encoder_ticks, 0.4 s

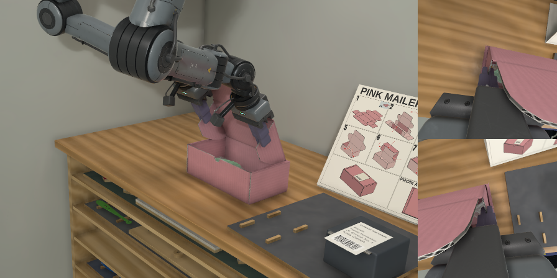R joints -32 4 -23 111 29 -46 -5, 317 -154 161, 51 -1 -86, -5 -100 -1, 2. L joints -1 24 -69 103 47 -61 26, 324 73 160, 51 -1 -86, -1 -100 1, 2. Torso joints 699. Base. Camera -646 -1022 603, 63 70 -33, 75 -66 4
1688,2091,1783,3306,2378,1522,1995,2,2037,2326,1265,3224,2582,1357,2344,2,699,0,0,2048

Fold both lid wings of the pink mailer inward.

1636,2114,1764,3196,2350,1864,2080,0,2021,2306,1147,3088,2739,1626,2370,0,699,0,0,2048
